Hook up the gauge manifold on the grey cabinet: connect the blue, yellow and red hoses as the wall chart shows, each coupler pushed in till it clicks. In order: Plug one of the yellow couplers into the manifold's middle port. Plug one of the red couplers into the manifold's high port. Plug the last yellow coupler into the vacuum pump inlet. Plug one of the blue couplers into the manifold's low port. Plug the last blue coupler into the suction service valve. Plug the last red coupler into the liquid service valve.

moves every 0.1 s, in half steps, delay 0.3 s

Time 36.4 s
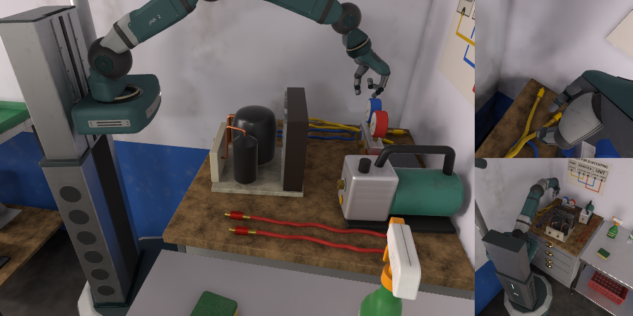C532 R595591484495598517597509478018t515524624i516570626m506543574e483515478

R516506485478472491500
R516510480477472489500
R515512478477474489500
R515512478477474489500
R515512478476474491500
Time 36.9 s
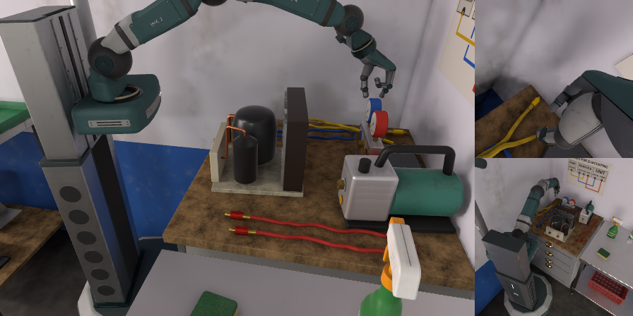C532 R600592481502600497600498504018t515524624i516570626m506543574e485517478

R515512478474474490500
R515512478474474490500
R515514478473476491500
R515518478476478491500
R516528477481484494500
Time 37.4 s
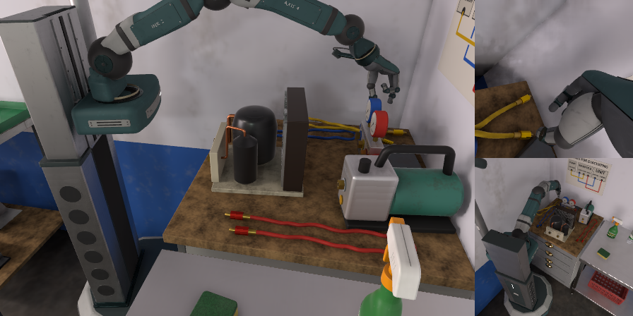C532 R604595474514596477596493528018t515524624i516570626m506543574e486519476

R515534478487490496500
R509526484
hold
hold
hold
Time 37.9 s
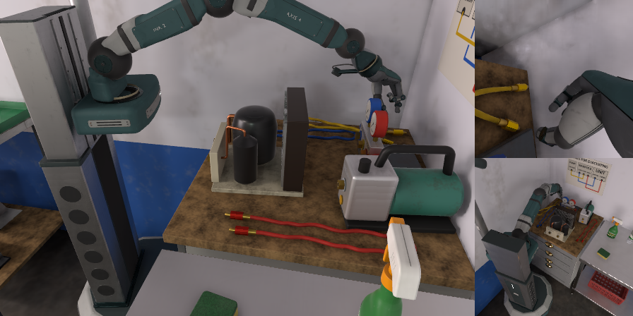C532 R608601468524590464590494544018t515524624i516570626m506543574e488525475

hold
hold
R501500501
hold
hold
hold
